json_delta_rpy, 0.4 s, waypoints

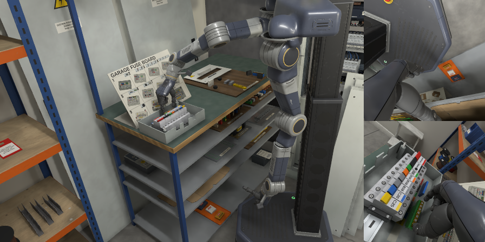R 583 -60 928, 0 0 -100, 52 85 0, 35, tips 15 14 125, 14 83 126, 6 44 74, -10 40 66, -22 39 59. L 171 92 512, 72 -58 -38, 49 6 87, 96, tips 15 12 123, 21 -106 124, 4 -106 125, -13 -107 122, -28 -104 102. Base. Camera 162 1231 1616, 23 -84 -50, -97 -21 -10

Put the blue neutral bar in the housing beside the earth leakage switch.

{"right": {"position": {"x": 0.1, "y": 0.4, "z": 7.6}, "rotation": {"roll": -0.1, "pitch": -0.4, "yaw": 0.0}, "grip": 0.26, "thumb": {"thumb_x": 0.5, "thumb_y": 7.0, "thumb_z": -0.1}, "index": {"index_x": 0.7, "index_y": -8.8, "index_z": 0.0}, "middle": {"middle_x": 0.0, "middle_y": 0.0, "middle_z": 0.1}, "ring": {"ring_x": 0.0, "ring_y": 0.1, "ring_z": 0.2}, "little": {"little_x": 0.2, "little_y": 0.0, "little_z": 0.0}}, "left": {"position": {"x": -1.0, "y": 0.2, "z": 0.3}, "rotation": {"roll": -0.1, "pitch": -0.6, "yaw": 0.2}}, "base": {"forward": -0.2, "left": 0.0, "turn_left": 0.0}}
